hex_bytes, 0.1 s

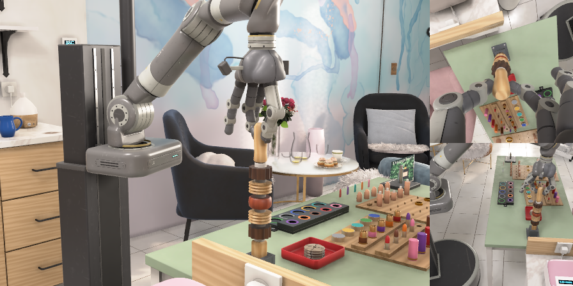R 100 159 1084, 0 100 0, -42 0 91, 21, tips 0 -23 174, 30 94 176, 0 21 177, -30 94 176. Base. Camera 501, 0 17 99, 100 0 0

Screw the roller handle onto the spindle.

8057F680080280096CF5B800800800800800800800800800800800800800800800
